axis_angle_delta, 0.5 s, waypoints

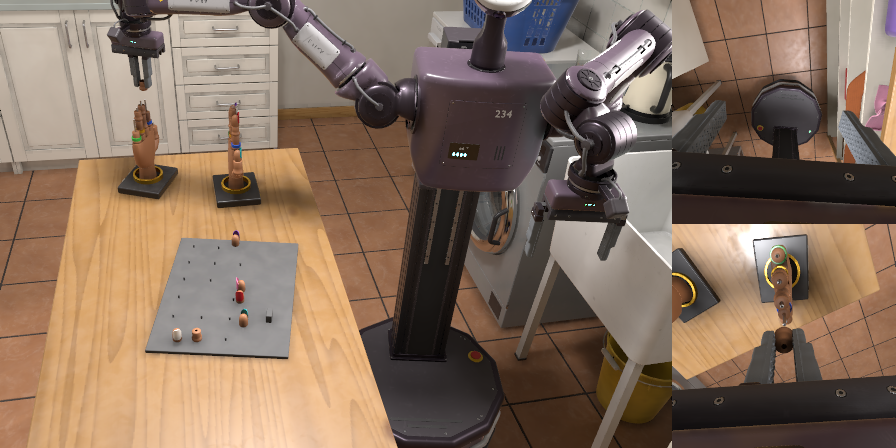R -89 -777 1149, 0 0 -100, -18 -98 0, 16. L 538 61 1184, 0 0 -100, 0 -100 0, 110. Base. Camera 1379 -353 1829, -81 3 -59, 0 100 6

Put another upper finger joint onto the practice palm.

right position: -0.1 0.0 -2.0; rotation: 0.16 0.07 -0.98 0.3; gripper: 0.0
left position: 0.0 0.0 0.0
base: 0.0 0.0 0.0
